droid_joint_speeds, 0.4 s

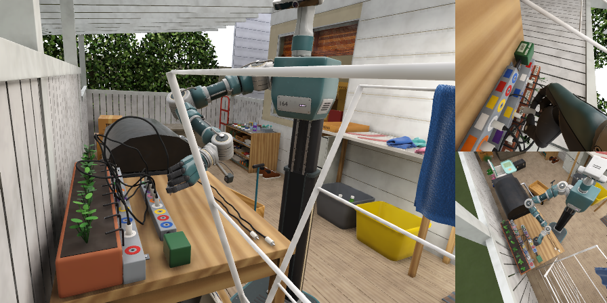R joints 63 39 -101 110 -10 -79 32, 573 -124 108, 59 -65 -49, 74 67 0, 2, tips 17 34 106, 18 58 108, 6 45 62, -10 43 55, -22 42 51. Torso joints 810. Base. Camera 1053 484 421, -76 -61 -25, -64 77 6

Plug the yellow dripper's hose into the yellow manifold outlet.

[-0.11, -0.05, -0.07, -0.18, -0.17, 0.10, 0.16, 1.00, 0.000, 0.000, 0.000, 0.000, 0.000, 0.000, 0.000, 0.000, 0.000, 0.000, 0.000, 0.000, 0.000, 0.000, 0.000, 0.002, 0.000, 0.000, 0.000]
